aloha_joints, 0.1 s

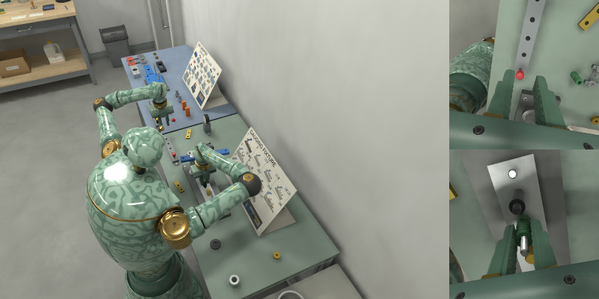R joints 106 10 -97 110 -117 98 -5, 374 21 83, 0 1 -100, 96 -28 0, 18. L joints 129 79 -99 119 154 -132 -16, 386 376 212, 0 -1 -100, 96 -28 0, 24. Torso joints 281. Base. Camera -122 -774 1252, 43 55 -71, 78 -63 -2
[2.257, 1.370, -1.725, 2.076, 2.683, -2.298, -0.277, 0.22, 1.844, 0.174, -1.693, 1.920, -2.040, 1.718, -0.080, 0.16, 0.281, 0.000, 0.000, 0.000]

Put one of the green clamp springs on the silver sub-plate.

[2.257, 1.370, -1.725, 2.077, 2.683, -2.298, -0.276, 0.22, 1.834, 0.173, -1.701, 1.919, -2.049, 1.710, -0.074, 0.00, 0.281, 0.000, 0.000, 0.000]
